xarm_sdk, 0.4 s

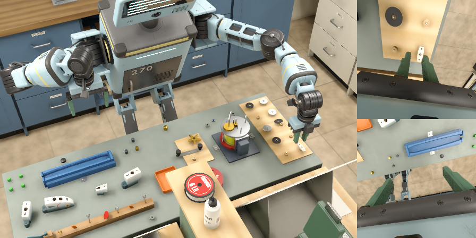R 374 -332 289, 0 -1 -100, -1 -100 1, 110. L 643 411 61, -1 0 -100, 7 100 0, 25. Base. Camera 1603 -481 1424, -65 26 -71, 39 92 -2
right.set_servo_cartesian([374.0, -332.3, 288.6, 179.2, 0.0, -0.5])
right.set_gripper_position(850)
left.set_servo_cartesian([643.3, 411.5, 61.2, -179.7, -0.5, 175.8])
left.set_gripper_position(195)
base.move(0.0, 0.0, 0.0)

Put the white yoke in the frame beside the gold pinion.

right.set_servo_cartesian([373.9, -332.4, 288.5, 179.2, 0.0, -0.5])
left.set_servo_cartesian([651.4, 423.4, 40.8, -180.4, 0.0, 180.0])
base.move(-0.2, 0.0, 0.0)
